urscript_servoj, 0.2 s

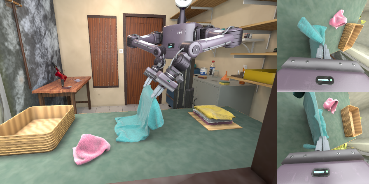R joints 83 8 -105 96 -77 -52 -52, 520 16 240, 68 -5 -73, 56 -61 56, 2. L joints 77 45 -91 71 -45 8 -12, 669 200 242, 39 -44 -81, 65 -49 58, 3. Torso joints 887. Base. Camera 1224 608 453, -71 -66 -27, -68 73 0
servoj([1.4513, 0.1392, -1.8390, 1.6839, -1.3396, -0.9043, -0.8999]) # right
rq_move(250) # right
servoj([1.3516, 0.7791, -1.5840, 1.2439, -0.7818, 0.1416, -0.2128]) # left
rq_move(249) # left
set_torso([0.887])
set_base([0.000, 0.000, 0.0000])

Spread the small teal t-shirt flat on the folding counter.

servoj([1.4028, 0.0966, -1.8610, 1.6601, -1.3217, -0.9344, -0.8723]) # right
rq_move(255) # right
servoj([1.3097, 0.8229, -1.5909, 1.2774, -0.7557, 0.1358, -0.2308]) # left
rq_move(244) # left
